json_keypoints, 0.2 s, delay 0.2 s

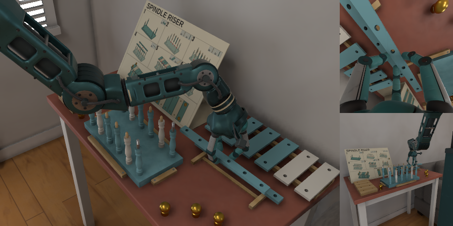R 573 -188 85, 1 0 -100, -69 73 -1, 30, tips 0 -23 153, 20 12 154, -20 12 152. Base. Camera 114 -722 763, 38 69 -62, 88 -48 1
{"arm": {"points": [572.0, -188.3, 205.1, 590.0, -206.6, 85.3, 555.6, -170.3, 85.0], "thumb": [0.0, -23.3, 153.2], "index": [20.1, 11.6, 154.5], "middle": [-20.4, 11.8, 151.6]}, "base": [0.0, 0.0, 0.000]}

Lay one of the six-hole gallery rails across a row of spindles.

{"arm": {"points": [569.6, -105.8, 241.2, 581.0, -118.3, 121.1, 557.4, -92.3, 121.3], "thumb": [0.0, -21.0, 152.5], "index": [13.8, 8.0, 152.7], "middle": [-17.9, 10.1, 150.6]}}
